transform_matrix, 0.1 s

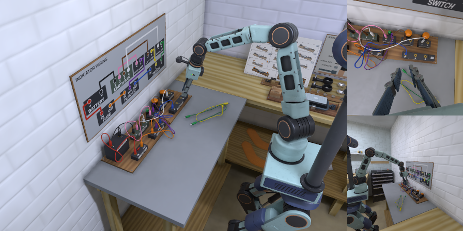R 572 -175 185, 29 -7 -96, 30 -94 16, 28. Base. Camera 147 967 1009, 31 -71 -63, -92 -40 0
matrix: 0.910 0.300 0.286 0.572 0.331 -0.941 -0.068 -0.175 0.249 0.156 -0.956 0.185; gripper: 0.028
base: 0.000 0.000 0.000

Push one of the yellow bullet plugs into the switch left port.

matrix: 0.907 0.384 0.175 0.541 0.404 -0.909 -0.102 -0.211 0.120 0.163 -0.979 0.172
